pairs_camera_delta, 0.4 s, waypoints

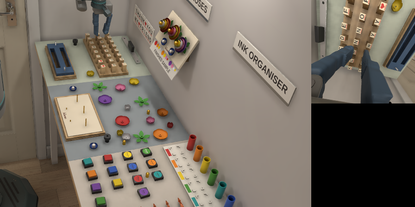R -271 -333 1840, -13 78 62, -93 13 -36, 26. Base. Camera 1886, 13 -77 -62

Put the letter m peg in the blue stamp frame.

position x=+6 y=+27 z=+52 rotation rx=+0.0 ry=+0.6 rz=+0.1 | base forward=+0 left=+0 turn_left=+0.0
